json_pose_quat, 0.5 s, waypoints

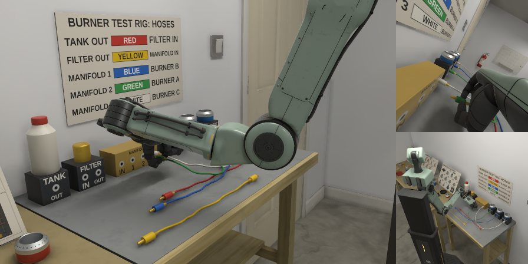R 489 -311 38, -3 -36 -93, -55 -77 32, 0, tips 22 41 128, 25 67 130, 8 54 76, -13 51 68. Base. Camera 304 675 383, 8 -96 -25, -100 -8 -2
{"arm": {"position": [0.489, -0.311, 0.038], "rotation": [0.182, 0.941, -0.282, 0.038], "gripper": 0.000, "thumb": [0.022, 0.041, 0.128], "index": [0.025, 0.067, 0.130], "middle": [0.008, 0.054, 0.076], "ring": [-0.013, 0.051, 0.068]}, "base": [0.000, 0.000, 0.000]}

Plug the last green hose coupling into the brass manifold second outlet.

{"arm": {"position": [0.516, -0.337, 0.028], "rotation": [0.190, 0.932, -0.306, 0.030], "thumb": [0.026, 0.065, 0.114], "index": [0.030, 0.044, 0.115], "ring": [-0.013, 0.051, 0.067]}}
